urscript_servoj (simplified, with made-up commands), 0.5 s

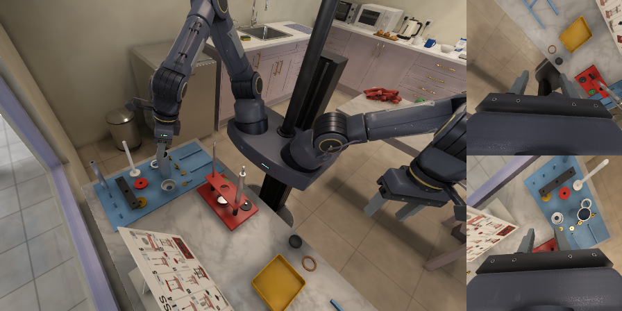R joints -18 33 3 91 -37 59 68, 522 -121 293, 21 -12 -97, -50 -87 0, 40. L joints -56 -39 -53 107 -50 98 43, 253 441 365, 0 0 -100, 65 -76 0, 63. Torso joints 590. Base. Camera 713 362 762, -53 -48 -70, -73 67 9
right: servoj([-0.3169, 0.5721, 0.0483, 1.5947, -0.6387, 1.0283, 1.1930])
right: rq_move(162)
left: servoj([-0.9839, -0.6727, -0.9336, 1.8745, -0.8810, 1.7180, 0.7576])
left: rq_move(109)
set_torso([0.590])
set_base([0.000, 0.000, 0.0000])

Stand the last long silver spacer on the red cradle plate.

right: servoj([-0.1006, 0.6703, 0.0244, 1.3643, -0.5994, 1.0154, 0.9015])
left: servoj([-0.9831, -0.6727, -0.9326, 1.8751, -0.8811, 1.7185, 0.7579])
set_base([0.000, 0.000, -0.0002])
